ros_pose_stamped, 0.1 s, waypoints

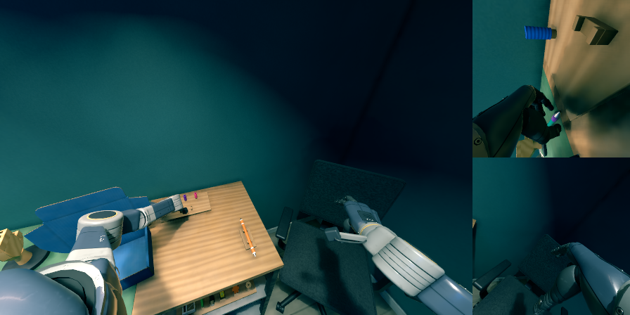R 521 -198 1056, 42 0 -91, 91 1 42, 96, tips 15 -12 123, 23 106 124, 6 106 125, -10 40 66, -21 39 60. L 446 614 796, -58 48 -66, -66 -75 4, 18, tips 15 -24 124, 15 -70 125, 6 -43 74, -10 -40 66, -21 -39 59. Base. Head 18 33. Camera 118 28 1505, 80 26 -55, 31 -95 0
right_pose: {position: {x: 0.5205, y: -0.1985, z: 1.0560}, orientation: {x: 0.688, y: 0.693, z: 0.153, w: 0.153}}
right_gripper: {position: 0.0960}
right_thumb: {thumb_x: 0.0151, thumb_y: -0.0123, thumb_z: 0.1230}
right_index: {index_x: 0.0232, index_y: 0.1056, index_z: 0.1243}
right_middle: {middle_x: 0.0061, middle_y: 0.1063, middle_z: 0.1253}
right_ring: {ring_x: -0.0100, ring_y: 0.0401, ring_z: 0.0663}
right_little: {little_x: -0.0213, little_y: 0.0391, little_z: 0.0595}
left_pose: {position: {x: 0.4456, y: 0.6135, z: 0.7963}, orientation: {x: -0.850, y: 0.326, z: 0.392, w: 0.130}}
left_gripper: {position: 0.0178}
left_thumb: {thumb_x: 0.0153, thumb_y: -0.0237, thumb_z: 0.1242}
left_index: {index_x: 0.0154, index_y: -0.0697, index_z: 0.1252}
left_middle: {middle_x: 0.0063, middle_y: -0.0433, middle_z: 0.0743}
left_ring: {ring_x: -0.0099, ring_y: -0.0401, ring_z: 0.0662}
left_little: {little_x: -0.0213, little_y: -0.0393, little_z: 0.0594}
base: {forward: 0.0000, left: 0.0000, turn_left: 0.000}
head: {pan: 0.310, tilt: 0.580}

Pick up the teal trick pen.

right_pose: {position: {x: 0.5210, y: -0.1986, z: 1.0558}, orientation: {x: 0.689, y: 0.692, z: 0.152, w: 0.155}}
right_thumb: {thumb_x: 0.0149, thumb_y: -0.0120, thumb_z: 0.1231}
right_index: {index_x: 0.0226, index_y: 0.1056, index_z: 0.1243}
right_ring: {ring_x: -0.0102, ring_y: 0.0402, ring_z: 0.0661}
right_little: {little_x: -0.0213, little_y: 0.0387, little_z: 0.0597}
left_pose: {position: {x: 0.4457, y: 0.6137, z: 0.7954}, orientation: {x: -0.850, y: 0.326, z: 0.392, w: 0.130}}
left_gripper: {position: 0.0072}
left_thumb: {thumb_x: 0.0154, thumb_y: -0.0316, thumb_z: 0.1242}
left_index: {index_x: 0.0155, index_y: -0.0628, index_z: 0.1253}
left_middle: {middle_x: 0.0062, middle_y: -0.0435, middle_z: 0.0751}
left_ring: {ring_x: -0.0100, ring_y: -0.0399, ring_z: 0.0668}
left_little: {little_x: -0.0207, little_y: -0.0388, little_z: 0.0601}
base: {forward: -0.0001, left: 0.0000, turn_left: 0.000}
